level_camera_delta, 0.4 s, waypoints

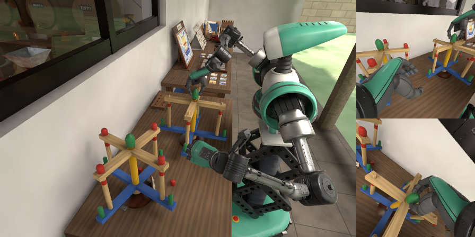R 96 464 920, -1 100 0, -98 -1 20, 27, tips 14 25 124, 24 68 125, 6 67 125, -10 42 56, -22 42 51. L 108 524 560, 15 76 63, 85 22 -47, 46, tips 15 -16 124, 21 -78 125, 4 -77 125, -13 -78 121, -28 -80 109. Base. Camera 774, 1 56 83, 100 -2 0

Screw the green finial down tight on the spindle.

R499500501501414499506t501498500i500503500m500503500r500499501l500499501 L500500501500500500499t500500500m500500500r500500500l500500500 B500500500
